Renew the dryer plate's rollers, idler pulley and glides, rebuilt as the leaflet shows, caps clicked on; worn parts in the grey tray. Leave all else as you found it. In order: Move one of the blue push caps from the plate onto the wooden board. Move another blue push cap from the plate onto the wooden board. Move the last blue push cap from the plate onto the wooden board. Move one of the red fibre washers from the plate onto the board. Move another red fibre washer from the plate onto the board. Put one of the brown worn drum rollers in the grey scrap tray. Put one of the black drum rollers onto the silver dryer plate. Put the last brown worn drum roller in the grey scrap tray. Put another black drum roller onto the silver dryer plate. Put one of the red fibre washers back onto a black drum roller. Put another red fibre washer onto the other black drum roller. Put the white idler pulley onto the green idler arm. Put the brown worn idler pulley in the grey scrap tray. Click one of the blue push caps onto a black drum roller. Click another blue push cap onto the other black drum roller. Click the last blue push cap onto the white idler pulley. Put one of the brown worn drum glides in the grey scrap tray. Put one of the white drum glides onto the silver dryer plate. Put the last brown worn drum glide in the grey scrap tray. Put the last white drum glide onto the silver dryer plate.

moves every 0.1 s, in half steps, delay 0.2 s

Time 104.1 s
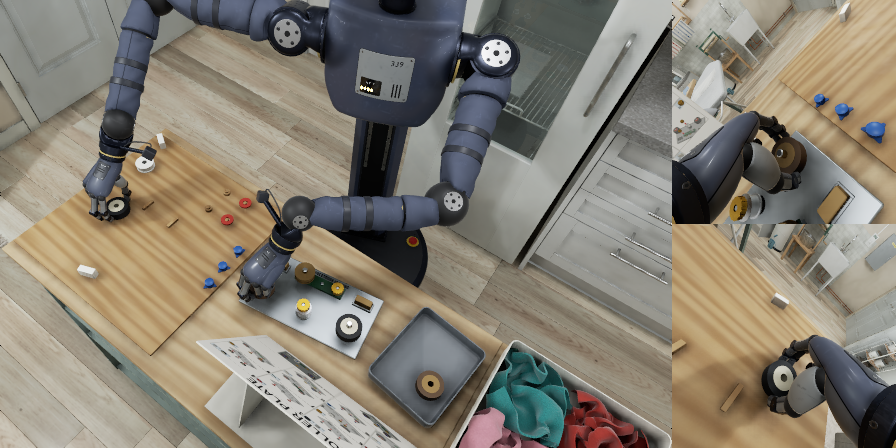C555 R370768445500600500450500413052t515512624i524579625m507579625r490540566l479539559e401673528 L466763388500600500574500567053t515490624i524422625m506422626r490460566l478461559e565716413

R500496500t500507500i500497500 L500496500t500498500i500501500m500501500
R502492501t501515499i499493500m500496499r500500497l500500498 L500492500t500491500i499503500m500503499r500500499e502484492
R502476501t501520497i499490499m499493498 L502478501t500484499i499506499m500506498r500500497l501500497e504470485
R507462496m499492498r500500497l501500497 L502466501t501481498i499508498m500509497e504470485
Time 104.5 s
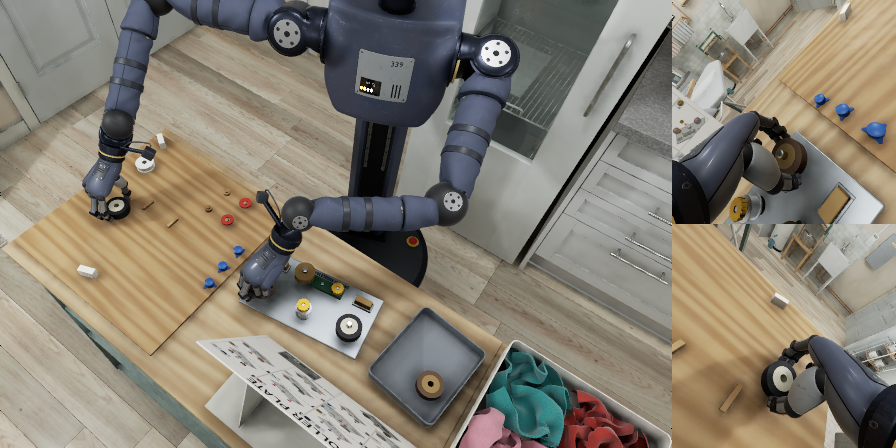C555 R370768445500600500450500413050t515513625i524579626m507578625r490540565l479539559e401673528 L466762388500600500574500567051t515490624i524424626m506424626r490460566l478461559e565715413

R527448484t501518497i499489498m499490497r500500497l501501497 L502458501r500500497
R548444474 L502452501t501481497i499510498m499510497r500500497l501499498
R569454460500498500500m500490498r500500497l500500498 L512454495l501499498
R583472452m500491498r500501497l500500498 L524462486r500500497l500499498
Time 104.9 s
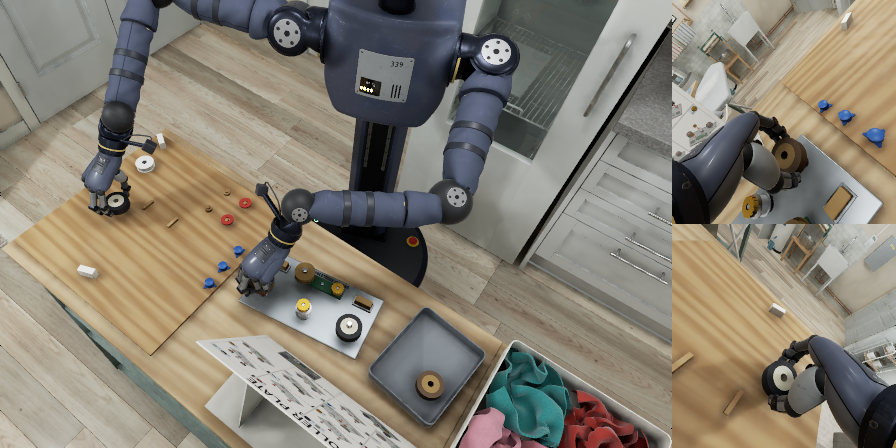C555 R375758442500600500450500413049t515514624i523578625m506577625r490540561l479540555e402668530 L466754388500600500574500567048t515488624i523425625m507424625r490460562l479460556e565709410

R591484446501498498500 L551476472r500500497l500500498
R592490444501498498500r500501497l500501498 L575488460502498501500
R594490444500496500500 L589496453502496501500r500499497l500499498e581496482
R593488446 L591498454e582500489
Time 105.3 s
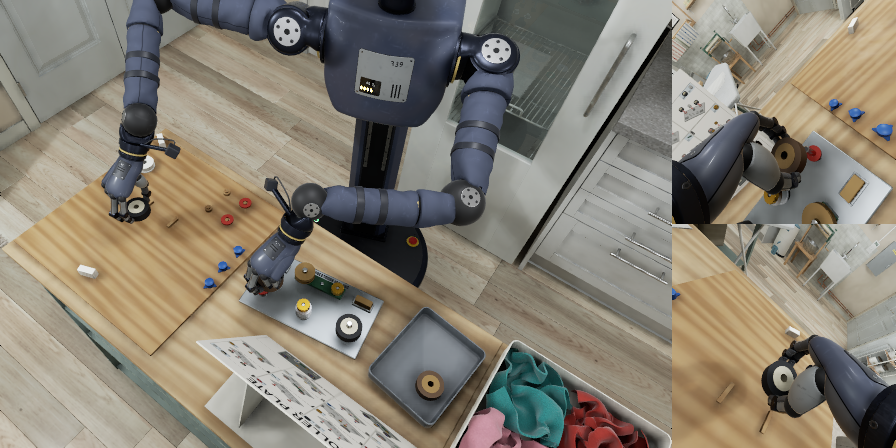C555 R393754431500600500451500413049t515514624i523578625m506577625r490541558l479540553e400675527 L476748383500600500574500567048t515488624i523425625m506425625r490460559l479460553e574708407

R592488448500498500500r500501499l500501499 L589498453500498500500e575510497
R591490448500498500500 L589500453500496500500e574508501
R591490446 L590502451t500481498m500509498r499499499l500499499
R591492446500498500500r499501499l500501499e512574425 L590500451501498498500
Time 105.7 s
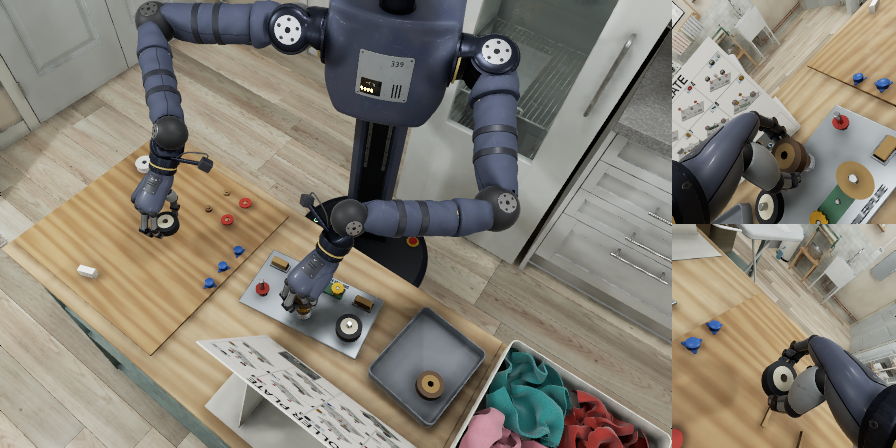C555 R413752419500600500453500412049t515514624i523578625m506577625r490542557l478541552e400692518 L495748373500600500572500569048t515488624i523425625m506425625r490459557l479459552e592709406

R593490446500496500500 L590500451501498498500
R593488446 L590500451500496500500
R592490448500498500500 L591502454
R591492448500498500500 L589504453500498500500
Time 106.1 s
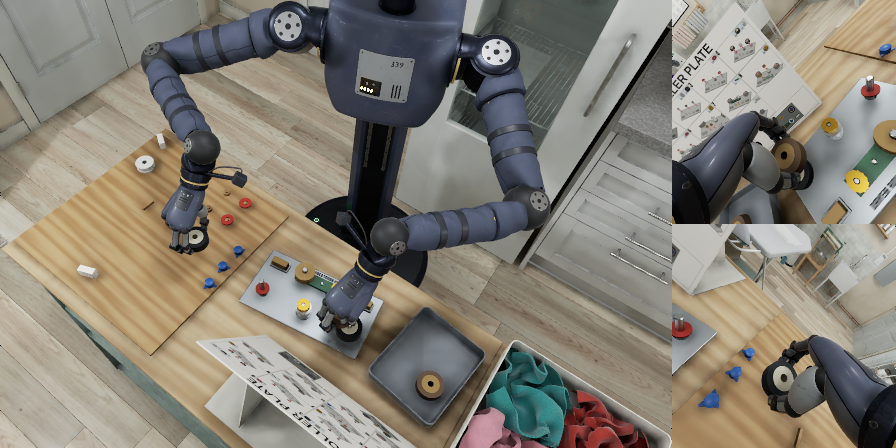C555 R433750408500600500455500411049t515514624i523578625m506577625r489543556l478542551e403707500 L514748362500600500571500571048t515488624i523425625m506425625r490458556l478458551e607708407

R591492446500498500500 L589512453500496500500e556490515
R591494446500498500500 L587522455
R591496448500498500500 L582534458
R585502452 L572542463500498500500
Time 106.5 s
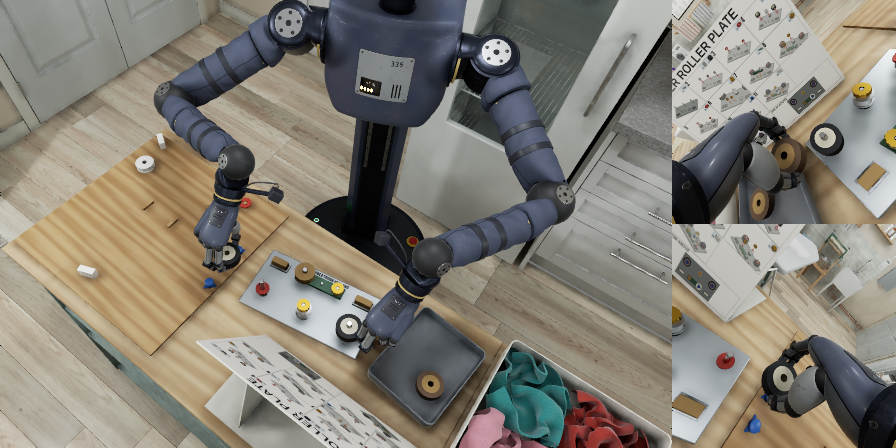C555 R452748396500600500456500410049t515514624i523578625m506577625r489543556l478542551e413717480 L533751352500600500569500572048t515488624i523425625m506425625r490458556l478458551e619707410

R561510465 L550542474
R537520479498498499500e524510473 L529536485
R515516491 L510522494
R502508499 L500508500
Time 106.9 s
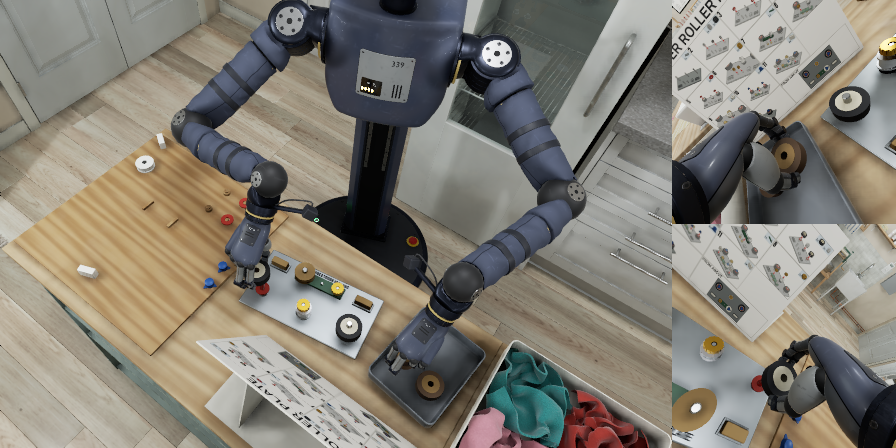C555 R466750388500600500457500410049t515514624i523578625m506577625r489543556l478542551e423721468 L545759346500600500569500573048t514488624i523425625m506425625r490458556l478458551e624709413

L499502502
hold
hold
hold
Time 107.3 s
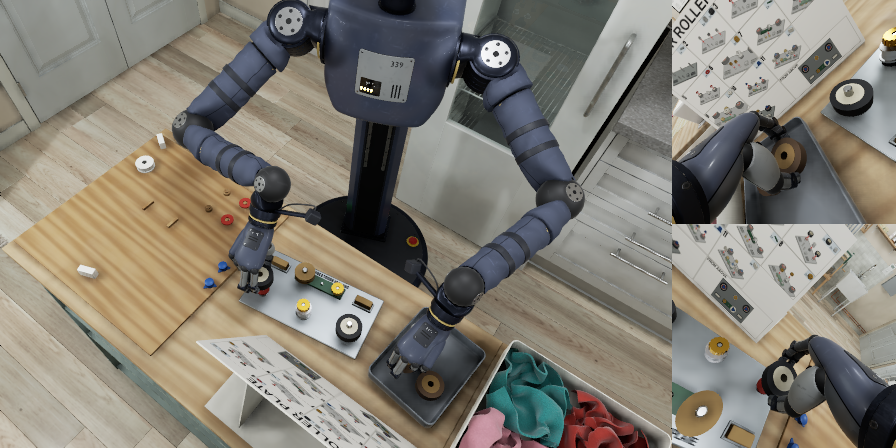C555 R466751388500600500457500410049t515514624i523578625m506577625r489543556l478542551e423722468 L545761346500600500569500573048t514488624i523425625m506425625r490458556l478458551e624710413

hold
R501504502t500519497r500501500 L498508501
R503510503 L499520502500498500500
R503514503 L499526502
R502516501 L500526500
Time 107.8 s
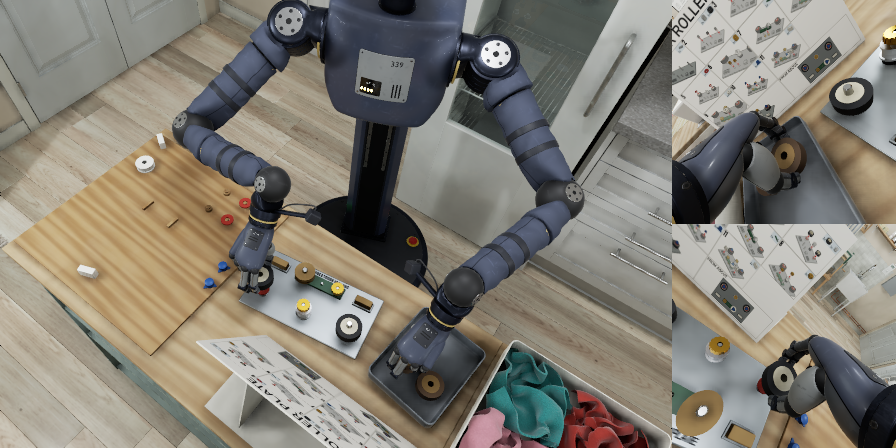C555 R466752388500600500457500410048t514514624i523578625m506577625r489543556l478542551e423722469 L545762346500600500568500573048t514488624i523425625m506425625r490458556l478458551e623710414

R500520500 L500524500
R499526502 L500522500
R502528501 L500514500
R502528501 L500508500
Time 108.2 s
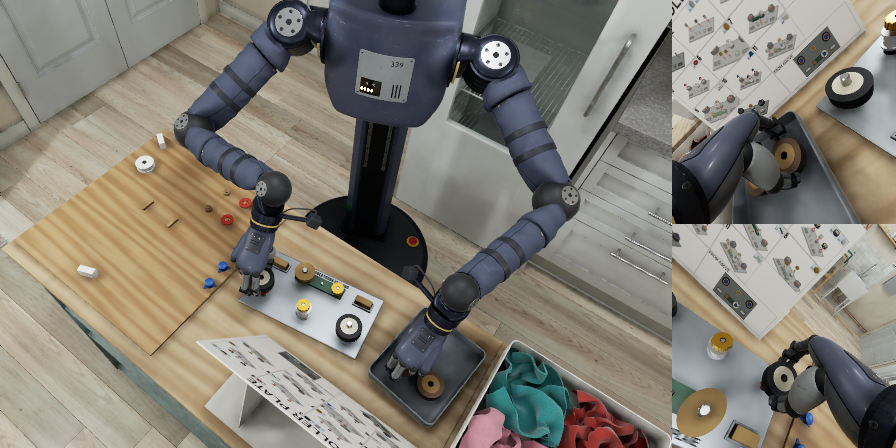C555 R467757388500600500457500410048t514514624i523578625m506577625r490543556l478542551e423724470 L545768346500600500568500573048t514488624i523425625m506425625r490458556l478458551e622713414

R502524501 L500504500
R499518502 L499502502
Rt503519497
Lt502481498i500509499r500499500
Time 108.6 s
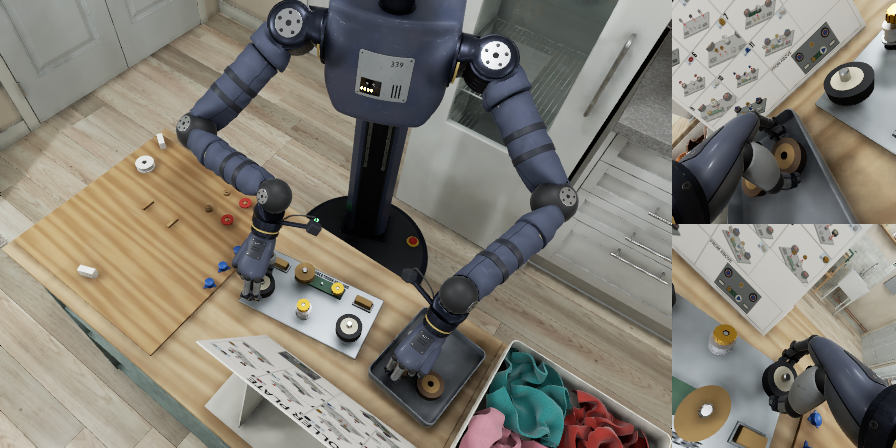C555 R467762388500600500457500410048t513514624i523578625m506577625r490543556l478542551e424726471 L544769346500600500568500573048t514488624i523425625m506425625r490458556l478458551e622714415

R502500501
hold
hold
hold
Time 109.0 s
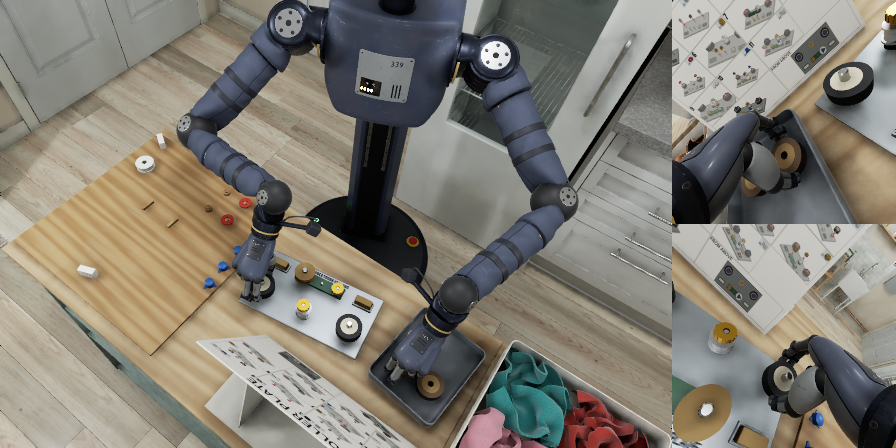C555 R467762388500600500457500410049t514514624i523578625m506577625r490543556l478542551e424726471 L544769346500600500568500573048t515488624i524425625m506424625r490457556l478458551e622714415

Rt501509499i500495499m500495499 Lt501490499i499505499m500505499
Rt500499500i500499500m500499500 Lt499500500i500501500m500501500
Rt500498500i500501500m500501500 Lt500502500i500498500m500498500
Rt500497500i500503500m500503500 Lt500502500i500497500m500497500
Rt500497500i500504500m500504500 Lt500503500i500496500m500496500
Rt501495500i500506500m500507500r500499502l500499501 Lt500505500i500492500m500492500r500501502l500501501
Rt501497500i500504500m500505500r500500504l501497503 Lt500503500r500501504l501502505
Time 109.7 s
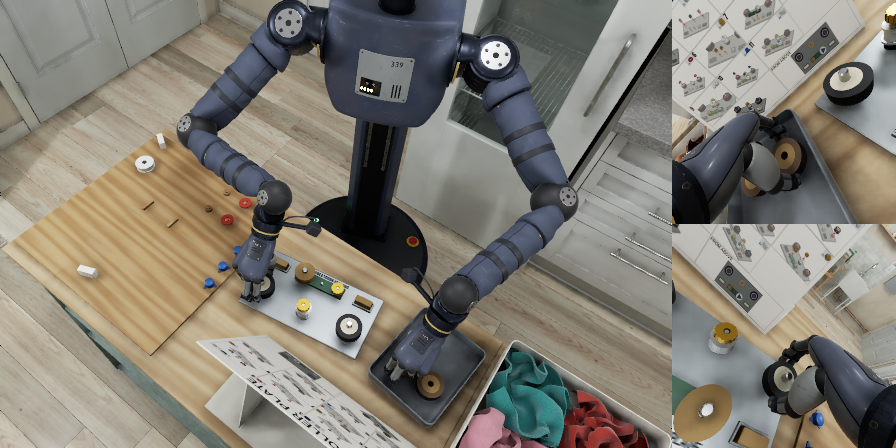C555 R467762388500600500457500410054t514511624i524580625m506580625r490543556l478542551e424726471 L545769346500600500568500573053t515491624i524423625m506422625r490457556l478458551e622714415

Rr500499504l500499504 Lt500499500i500495500l500502503
Rt501500500r501497504l501498504 Lr500501506l501502505
Rr500497504l501499506 Ll500500503
R498486501r500500504 L500488500r500501505
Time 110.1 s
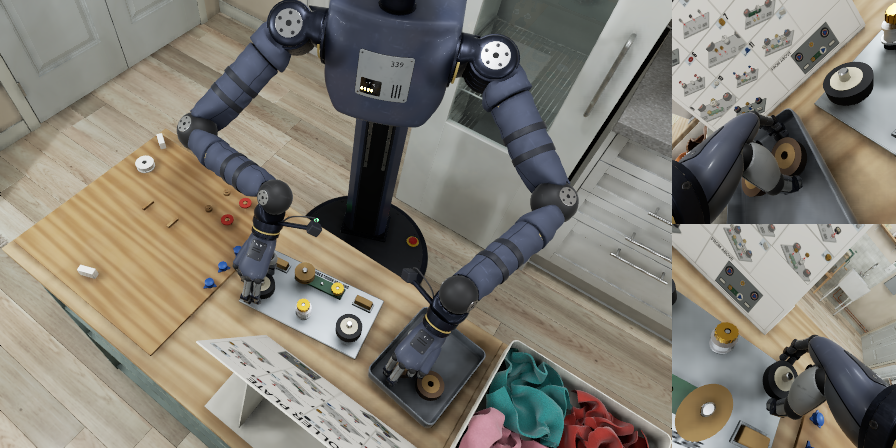C555 R467762388500600500457500410062t514508624i524585625m506585625r490542560l478540554e424726471 L545769346500600500568500573063t515493624i524415625m506415625r490459560l478460555e622714415

R498464501r500501504l500501503 L500468500r500500502l500500502
R497446512502494501500r500500502l500500501 L506450500r500500502l501501502
R493438527502486501500r500500502e471468509 L516442502500498500500e521470497
R490448537500480500500r500499501 L538444506500494500500
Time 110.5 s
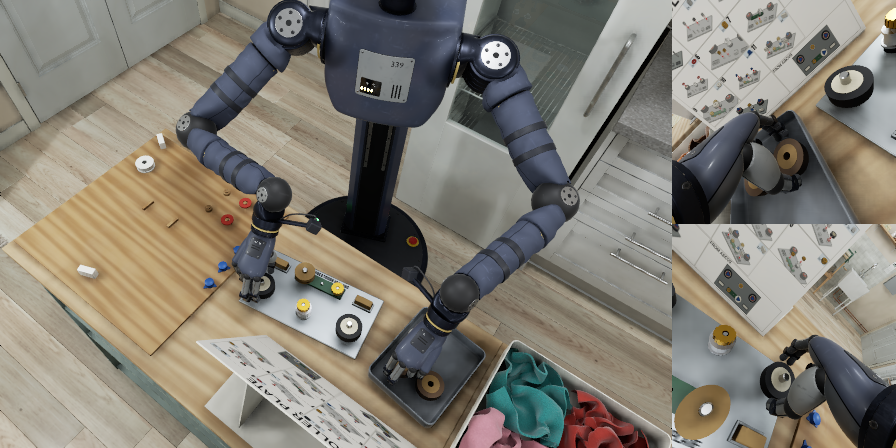C555 R467759388500600500457500410062t515508624i524585625m506585625r490541564l479539559e424725471 L544766346500600500568500573062t515492624i524415625m506415625r490460565l478460558e623712414

R490470537500476500500 L564450509500492500500
R493488533500470500500 L582458510500490500500
R494492531500466500500 L591462510500488500500
R491494535500464500500 L590466512502486501500
